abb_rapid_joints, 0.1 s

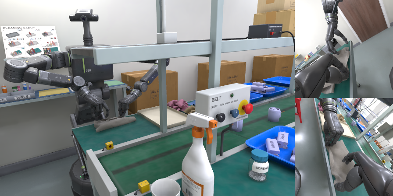R joints 91 46 -116 132 32 -47 64, 361 -74 54, 2 3 -100, 71 70 3, 71, tips 15 3 125, 24 90 125, 6 90 125, -10 41 66, -22 39 60. L joints 87 52 -123 119 62 -4 2, 352 69 21, 8 -30 -95, -24 92 -31, 0, tips 15 -39 125, 24 -46 124, 8 -49 127, -11 -43 56, -22 -42 51. Torso joints 246. Base. Camera 1483 -398 461, -83 48 -27, 51 86 -5
T_ROB_R: MoveAbsJ [91.5,46.4,-115.7,131.8,32.0,-47.4,64.4], vmax, fine, tool0;
T_ROB_R: g_MoveTo 71.4;
T_ROB_R: Set_thumb [15.0,3.3,124.6];
T_ROB_R: Set_index [24.0,89.6,125.3];
T_ROB_R: Set_middle [6.3,89.8,125.0];
T_ROB_R: Set_ring [-9.9,40.6,66.0];
T_ROB_R: Set_little [-21.6,39.2,59.8];
T_ROB_L: MoveAbsJ [87.3,52.1,-122.8,119.3,62.0,-4.5,2.2], vmax, fine, tool0;
T_ROB_L: g_MoveTo 0.0;
T_ROB_L: Set_thumb [15.3,-39.4,125.5];
T_ROB_L: Set_index [23.8,-46.3,124.4];
T_ROB_L: Set_middle [8.2,-48.9,126.6];
T_ROB_L: Set_ring [-10.5,-43.0,55.7];
T_ROB_L: Set_little [-22.2,-42.0,50.8];
Set_torso [245.7];
Set_base [0.0,0.0,0.0];

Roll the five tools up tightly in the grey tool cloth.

T_ROB_R: MoveAbsJ [92.7,45.5,-113.5,131.3,35.0,-51.6,67.7], vmax, fine, tool0;
T_ROB_R: g_MoveTo 71.6;
T_ROB_R: Set_thumb [15.1,3.2,124.6];
T_ROB_R: Set_index [23.9,89.8,125.2];
T_ROB_R: Set_middle [6.3,90.1,125.1];
T_ROB_R: Set_ring [-9.9,40.6,66.1];
T_ROB_R: Set_little [-21.4,39.2,59.8];
T_ROB_L: Set_thumb [17.2,-61.2,117.2];
T_ROB_L: Set_index [20.8,-39.1,121.4];
T_ROB_L: Set_middle [4.6,-38.2,120.1];
T_ROB_L: Set_ring [-10.7,-43.3,55.6];
T_ROB_L: Set_little [-21.6,-41.5,51.2];
Set_base [0.0,-0.1,0.0];
